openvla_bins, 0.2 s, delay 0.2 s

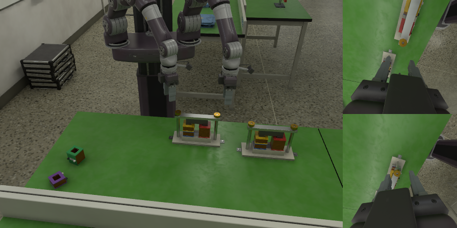R -8 -85 1333, 2 82 57, -38 -53 76, 50. L 245 -68 1302, 1 82 57, 4 -57 82, 50. Base. Camera 948, -2 -82 -58

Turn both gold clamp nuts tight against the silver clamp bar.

128 128 128 128 128 128 136 128 128 128 128 128 128 136 128 128 128
